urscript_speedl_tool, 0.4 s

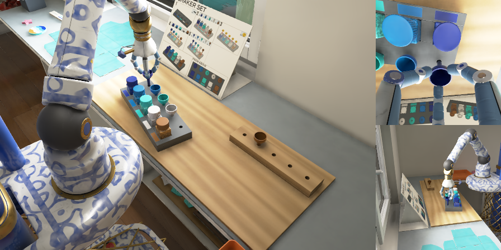R -170 685 1010, -1 100 3, -12 -3 99, 32, tips 0 -21 144, 23 12 146, -22 13 145. Base. Camera 798, -2 69 72, 100 2 0

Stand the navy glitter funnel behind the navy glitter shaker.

speedl(in_tool([-0.001, 0.000, 0.019, 0.00, 0.00, 0.00]), a=5)
rq_move(225)
set_thumb([0.000, -0.003, 0.001])
set_index([-0.002, 0.003, 0.000])
set_middle([0.002, 0.003, -0.001])
set_base([0.000, 0.000, 0.000])
